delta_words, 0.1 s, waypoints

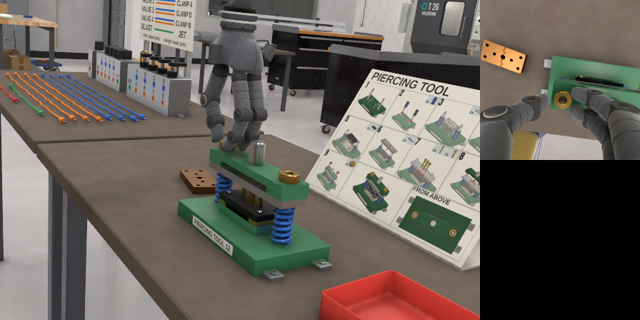R -2 207 906, -1 100 1, 60 1 -80, 32, tips 0 -28 177, 15 27 178, -15 26 178. Base. Camera 360, 3 27 96, 99 -10 0

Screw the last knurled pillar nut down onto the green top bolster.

R down 1 ccw 14 close 1t500500500i500499500m500500500 B500500500
